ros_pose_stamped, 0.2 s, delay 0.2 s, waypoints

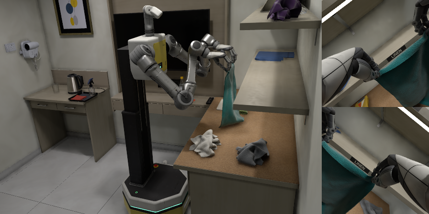R 572 -28 435, 41 7 -91, 89 16 42, 1, tips 19 52 133, 25 69 135, 6 68 136, -11 63 132. L 573 195 432, 41 -9 -91, -89 15 -42, 0, tips 18 -47 134, 24 -60 135, 7 -64 135, -11 -56 132. Base. Camera 884 -1787 887, -37 85 -36, 92 38 -7
right_pose: {position: {x: 0.5725, y: -0.0279, z: 0.4347}, orientation: {x: 0.629, y: 0.747, z: 0.164, w: 0.138}}
right_gripper: {position: 0.0009}
right_thumb: {thumb_x: 0.0188, thumb_y: 0.0516, thumb_z: 0.1327}
right_index: {index_x: 0.0253, index_y: 0.0691, index_z: 0.1350}
right_middle: {middle_x: 0.0059, middle_y: 0.0681, middle_z: 0.1363}
right_ring: {ring_x: -0.0112, ring_y: 0.0629, ring_z: 0.1316}
left_pose: {position: {x: 0.5729, y: 0.1952, z: 0.4321}, orientation: {x: -0.628, y: 0.748, z: -0.170, w: 0.132}}
left_gripper: {position: 0.0000}
left_thumb: {thumb_x: 0.0180, thumb_y: -0.0472, thumb_z: 0.1338}
left_index: {index_x: 0.0239, index_y: -0.0602, index_z: 0.1354}
left_middle: {middle_x: 0.0071, middle_y: -0.0638, middle_z: 0.1352}
left_ring: {ring_x: -0.0111, ring_y: -0.0560, ring_z: 0.1318}
base: {forward: 0.0000, left: 0.0000, turn_left: 0.000}

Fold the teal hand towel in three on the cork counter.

right_pose: {position: {x: 0.5713, y: -0.0254, z: 0.4622}, orientation: {x: 0.626, y: 0.742, z: 0.182, w: 0.157}}
right_gripper: {position: 0.0000}
right_thumb: {thumb_x: 0.0218, thumb_y: 0.0776, thumb_z: 0.1180}
right_index: {index_x: 0.0228, index_y: 0.0535, index_z: 0.1294}
right_middle: {middle_x: 0.0065, middle_y: 0.0564, middle_z: 0.1312}
right_ring: {ring_x: -0.0112, ring_y: 0.0628, ring_z: 0.1316}
left_pose: {position: {x: 0.5724, y: 0.1998, z: 0.4561}, orientation: {x: -0.624, y: 0.743, z: -0.186, w: 0.152}}
left_thumb: {thumb_x: 0.0219, thumb_y: -0.0777, thumb_z: 0.1189}
left_index: {index_x: 0.0220, index_y: -0.0428, index_z: 0.1281}
left_middle: {middle_x: 0.0063, middle_y: -0.0534, middle_z: 0.1306}
base: {forward: -0.0001, left: -0.0001, turn_left: 0.001}
